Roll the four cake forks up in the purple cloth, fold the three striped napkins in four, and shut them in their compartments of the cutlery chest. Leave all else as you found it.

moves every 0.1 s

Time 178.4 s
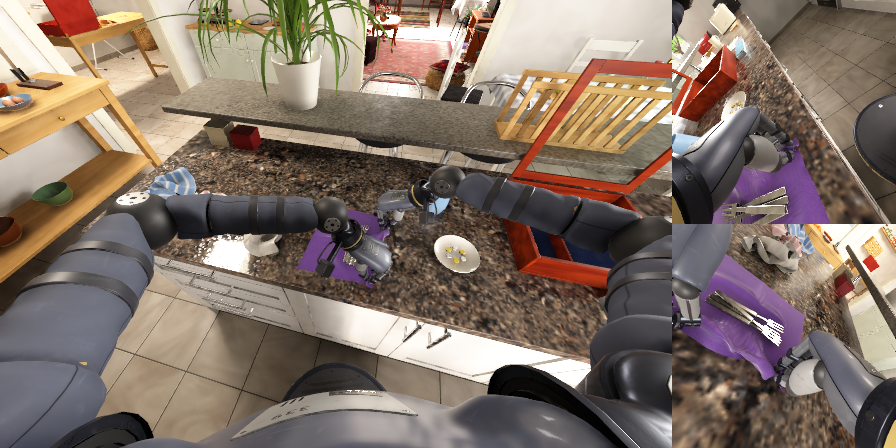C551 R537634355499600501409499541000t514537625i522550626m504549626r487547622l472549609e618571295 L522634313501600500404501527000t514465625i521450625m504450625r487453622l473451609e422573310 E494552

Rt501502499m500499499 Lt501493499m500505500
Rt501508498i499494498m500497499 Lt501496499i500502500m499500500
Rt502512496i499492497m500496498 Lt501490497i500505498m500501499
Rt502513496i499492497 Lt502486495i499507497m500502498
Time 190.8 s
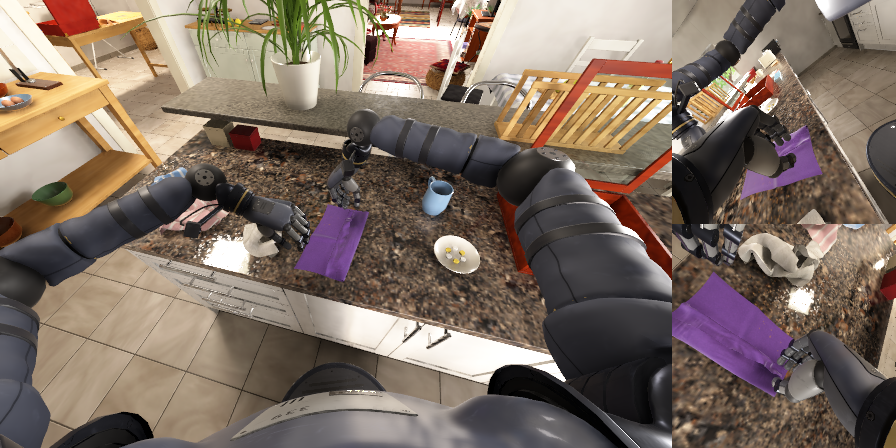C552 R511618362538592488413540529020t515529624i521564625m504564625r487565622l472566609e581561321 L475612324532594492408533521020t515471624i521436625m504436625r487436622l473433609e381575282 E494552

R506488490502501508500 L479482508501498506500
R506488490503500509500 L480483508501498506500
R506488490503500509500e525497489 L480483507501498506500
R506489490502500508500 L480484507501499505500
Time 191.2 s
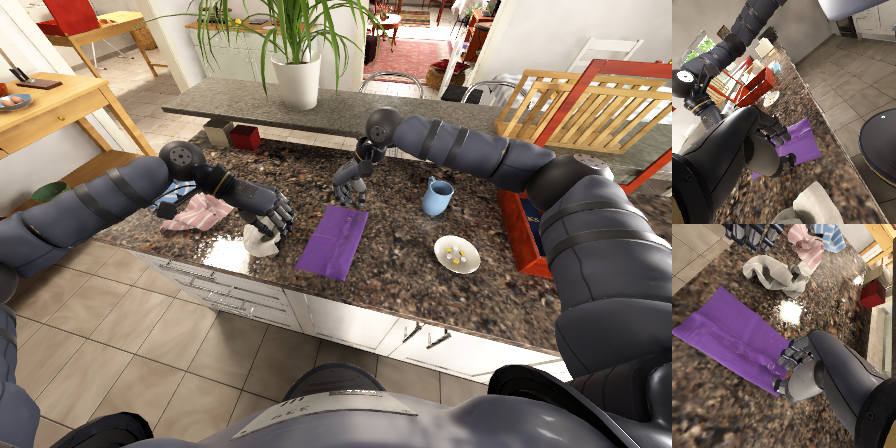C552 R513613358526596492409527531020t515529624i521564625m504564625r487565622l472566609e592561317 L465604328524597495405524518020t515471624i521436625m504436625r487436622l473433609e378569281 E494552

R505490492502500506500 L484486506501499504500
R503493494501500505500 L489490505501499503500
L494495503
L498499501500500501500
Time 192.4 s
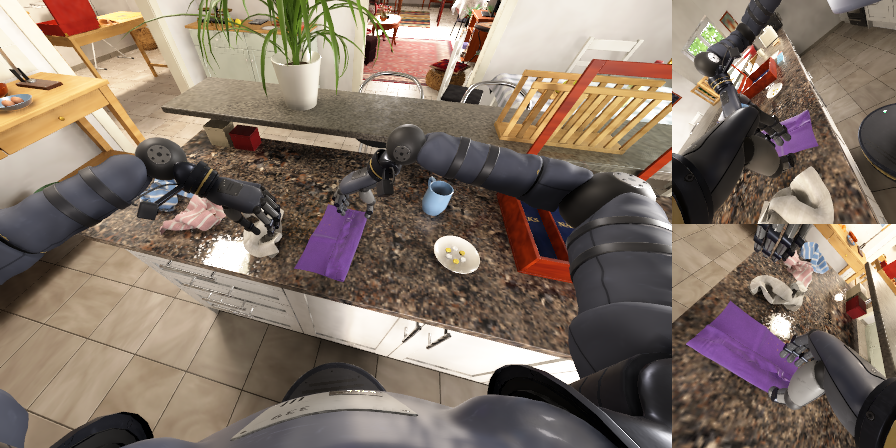C552 R513614349510599497406510533051t515514624i521580625m504580625r487579622l472582609e603564309 L459604328522598497403522511020t515471624i521436625m504436625r487436622l473433609e375567276 E494552

R498510482502501507500 L498509494500496498500
R498510483502500506500 L498510494500495498500
R498511484502500506500 L498510494500495498500
R498513485502501506500 L498510494500495498500
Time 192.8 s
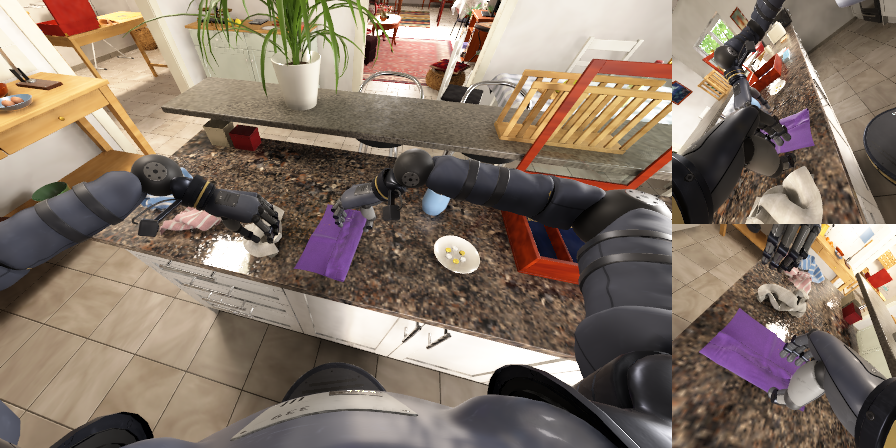C552 R512618342500600500406500533052t515513624i521580625m504580625r487580622l472582609e608569304 L458608325525597499403525504020t515471624i521436625m504436625r487436622l473433609e372568271 E494552

R499516488501501504500 L498510494500495498500
R499518492 L498510494500495498500
R499520495 L498510494500496498500
R499520496 L498509495500496498500
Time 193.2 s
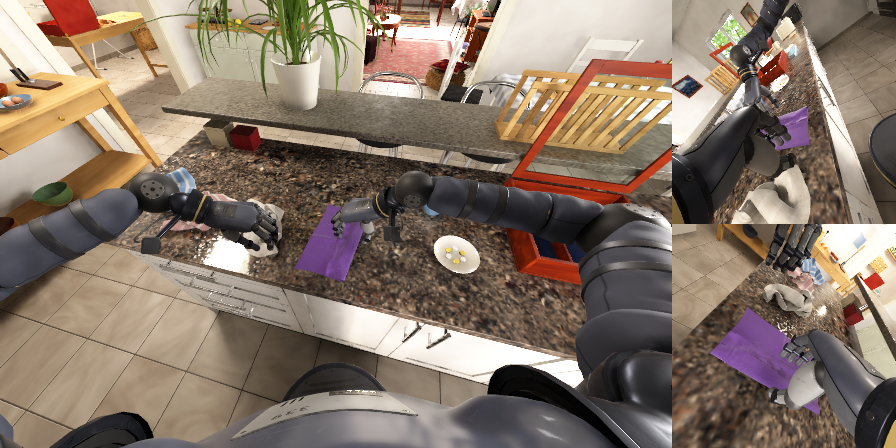C552 R511626338496600501406496534052t515513624i521580625m504580625r487580622l472582609e610573302 L458612323528596501404528497020t515471624i521436625m504436625r487436622l473433609e370569265 E494552

R500516497 L498507495500496499500
R500510499 L499505496500497499500
R500505500 L500503498
R500502500
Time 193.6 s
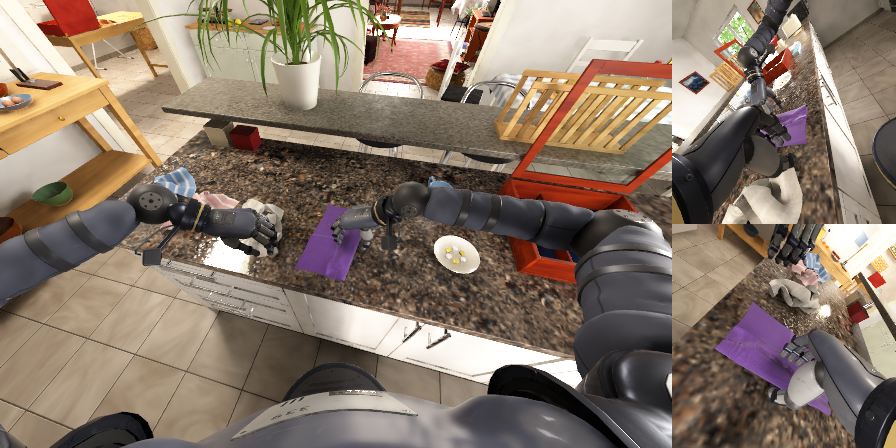C552 R511631337496600501406496534052t515513624i521580625m504580625r487580622l472582609e610575301 L457615321529596502405529493020t515471624i521436625m504436625r487436622l473433609e368570263 E494552

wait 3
R500500500
R500501500
R500503500
R500503500e501498500
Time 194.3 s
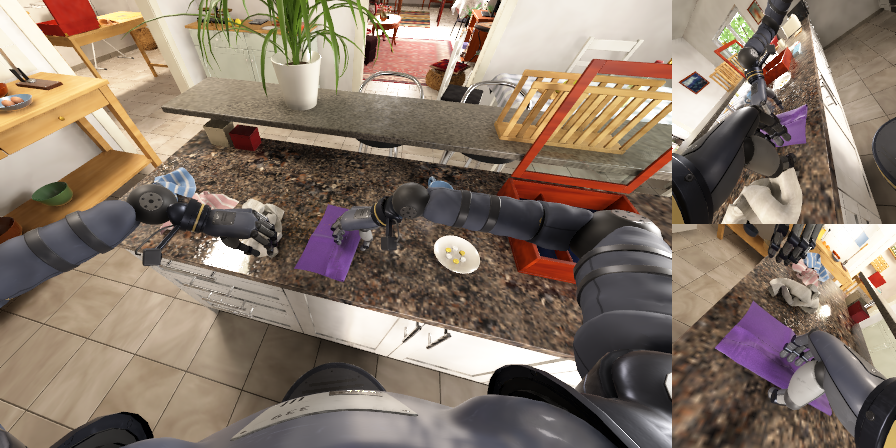C552 R511632337497600501406496534052t515513624i521580625m504580625r487580622l472582609e610575301 L457615321529596502405529493020t515471624i521436625m504436625r487436622l473433609e368570262 E494552

R500503499e501498500
R500503500
R500503500
R500503500501500501500
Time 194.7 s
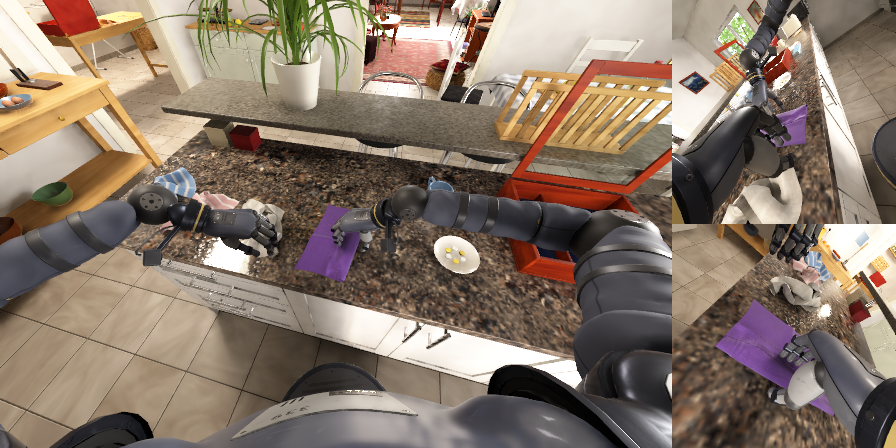C552 R511633337497600501406496534052t515513624i521580625m504580625r487580622l472582609e610575301 L457615321529596502405529493020t515471624i521436625m504436625r487436622l473433609e369570263 E494552

R500503499
R500503499500500500500
R500502500
R500502500
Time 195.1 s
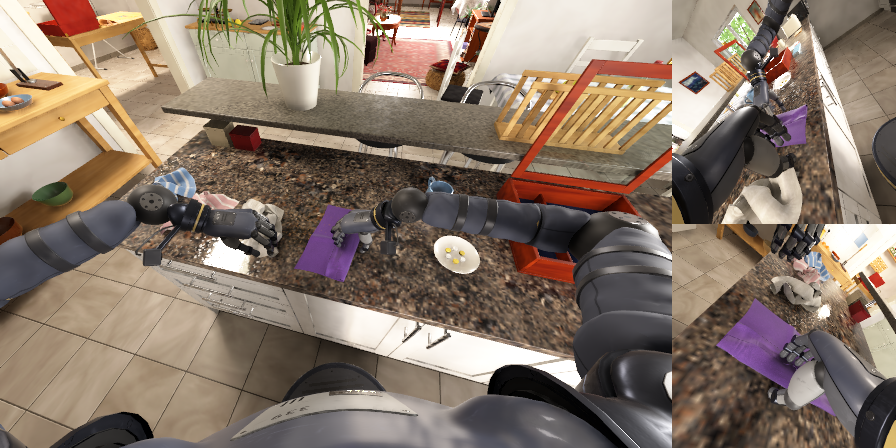C552 R511634337496600502406496534052t515513624i521580625m504580625r487580622l472582609e610576301 L457615321529596502405529493020t515471624i521436625m504436625r487436622l473433609e368570263 E494552

hold
hold
R499502500500500499500t500506500i500495500m500495500r500495500l500495500
R498502501500500498500
R498502501499500498500i500495500r500495500
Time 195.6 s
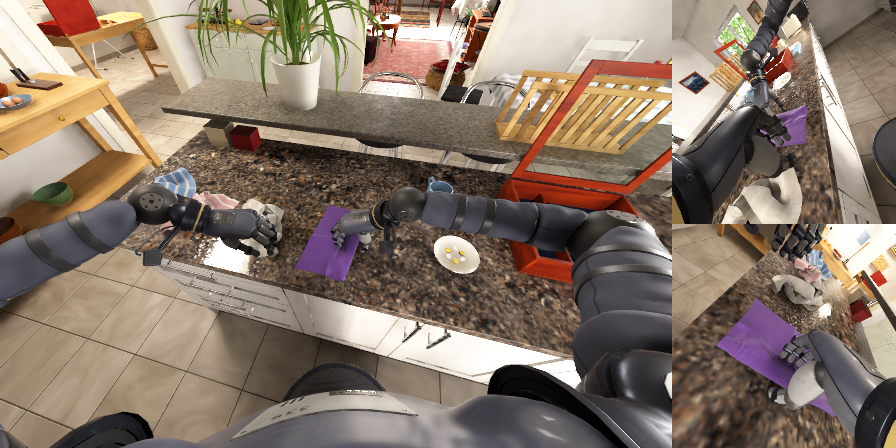C552 R511634337498600501406498534047t515514624i521577625m504577625r487577622l472579609e609576302 L457615321529596502405529493020t515471624i521436625m504436625r487436622l473433609e368570263 E494552

R497502501499500498500t500505500i500495500m500496500r500494500l500495500
Rt500504500i500495500m500496500r500494500l500495500
R499501500t500504500i500495500m500496500r500494500
R499502500i500495500m500496500r500494500l500495500
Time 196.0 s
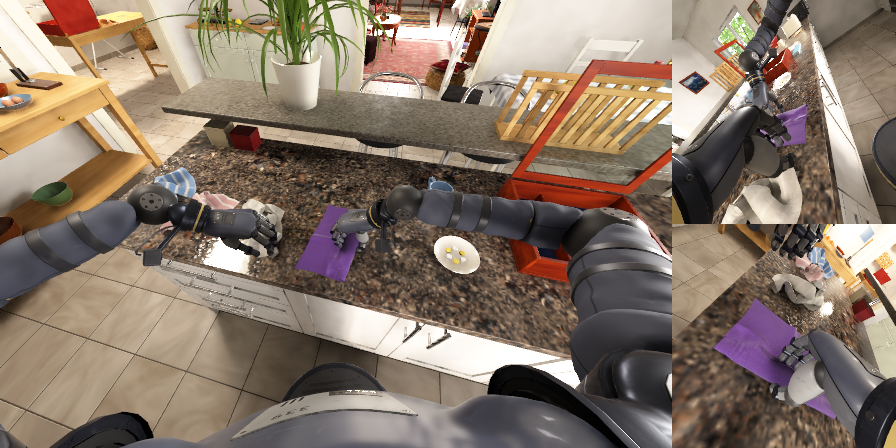C552 R510634337499600501406499534037t515520624i521572625m504572625r487570622l472573609e608576303 L457615321529596502405530493020t515471624i521436625m504436625r487436622l473433609e369570263 E494552

R498502500t500504500i500495500m500496500r500494500l501495500
Rt500504500i500495500m500496500r500494500l501495500
R498502500i500495500m500496500r500494500l500495500
R498502501t500505500i500495500m500496500r500494500l500495500
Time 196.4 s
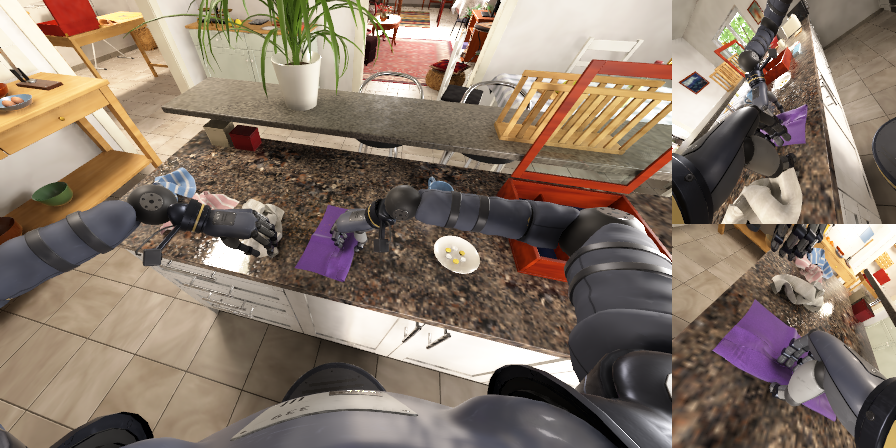C552 R509634338499600501406499534032t515521625i521568626m504568625r487564622l473567609e607576303 L457615321529596502405530493020t515471624i521436625m504436625r487436622l473433609e369570263 E494552

Rt500502500i500494500m500496500r500494500l500495500
R499503500i500494500m500496501r500494500l500494500
R499503500i500493499m500495500r500494499l500495500
Ri500492499m500495500r500494499l500494500
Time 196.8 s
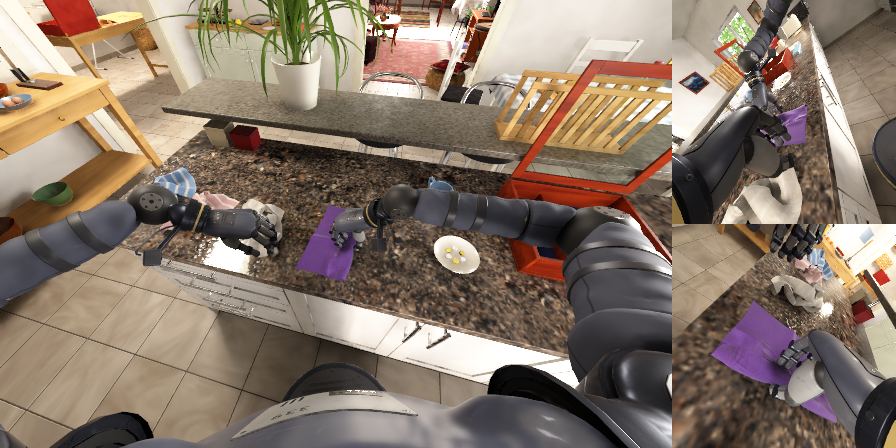C552 R508634338499600501406499534031t515518625i521564626m504564626r487557622l472561609e606576304 L457615321529596502405530493020t515471624i521436625m504436625r487436622l473433609e369570263 E494552

Ri500492499m500494499r500494500l500494500
Ri500498499r500495500l500494500
Rm500494499r500495500l500494500
Rt500510499i499496499m500499500r500503500l500501500
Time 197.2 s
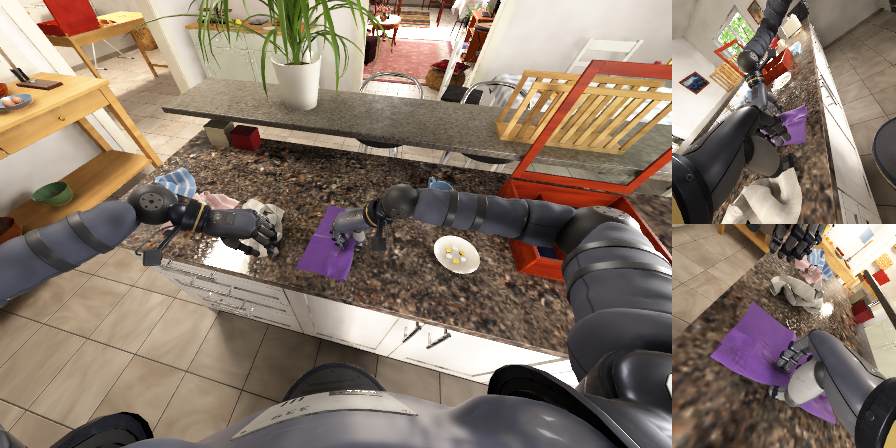C552 R508634338499600501406499534030t515516625i521562626m504562626r487550622l472554610e606576304 L457615321529596502405530493020t515471624i521436625m504436625r487436622l473433609e369570263 E494552

Rt501514498i499493499m500498499
Rt501515498
Ri500492498m500497499r500501500
hold
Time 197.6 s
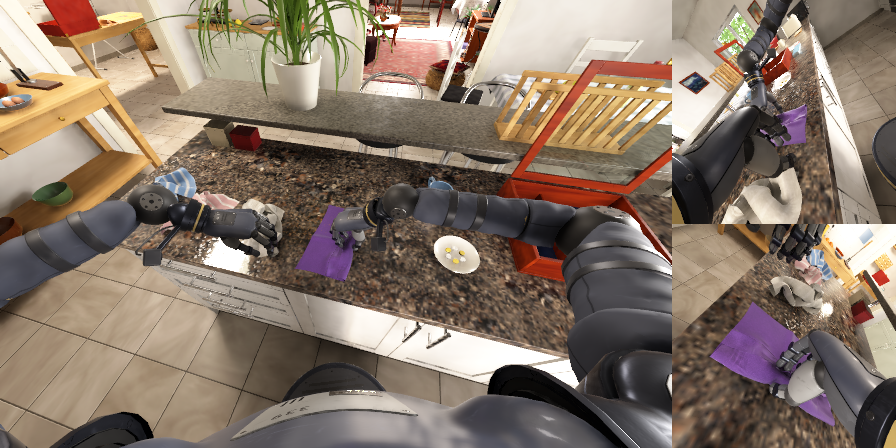C552 R508633338499600501406499534025t515521625i521560626m504562625r487554622l472556609e606576304 L457615321529596502405530493020t515471624i521436625m504436625r487436622l473433609e369570263 E494552

Rt500512498i500493498m500497499r500499500l500499500
Ri500493498m500497500
Rt501511498i500492498m500498500r500499500
Rt501512498i499490498m500498500r500498500l501499500
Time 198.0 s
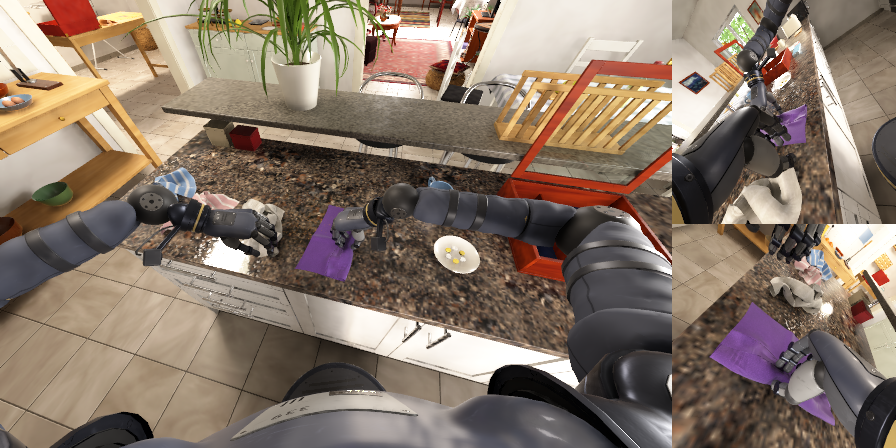C552 R508633338499600501406499534019t515525624i521560626m504558625r487553622l472555609e606576304 L457615321529596502405530493020t515471624i521436625m504436625r487436622l473433609e369570263 E494552

Ri499490497m500498499l501498500
Rt501511498i499491498m500498500r500498500
Ri500490497m500497500r500498500l500498500
hold
